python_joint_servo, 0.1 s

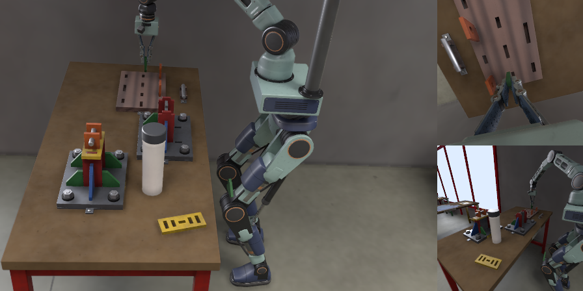R joints 37 51 2 78 -3 50 -124, 519 -345 857, 1 -1 -100, 100 0 1, 9. Torso joints 362. Base. Camera 456 1716 1839, -12 -82 -56, -99 8 10
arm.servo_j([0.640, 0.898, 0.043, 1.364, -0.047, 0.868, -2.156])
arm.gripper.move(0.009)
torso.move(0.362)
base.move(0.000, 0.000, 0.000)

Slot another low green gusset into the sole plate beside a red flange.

arm.servo_j([0.613, 0.743, 0.020, 1.545, -0.024, 0.842, -2.041])
arm.gripper.move(0.000)
